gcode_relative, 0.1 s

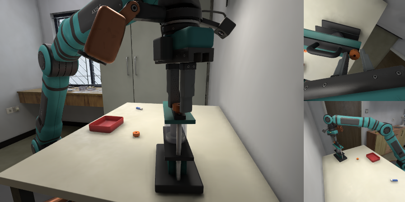R 904 -282 1022, 0 0 -100, 71 -70 0, 30. Camera 961 -565 1090, -36 91 -22, 93 36 -2

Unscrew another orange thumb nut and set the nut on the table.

G91 G1 X0.0 Y0.0 Z0.0 A0.0 B0.0 C-12.0 S30.5
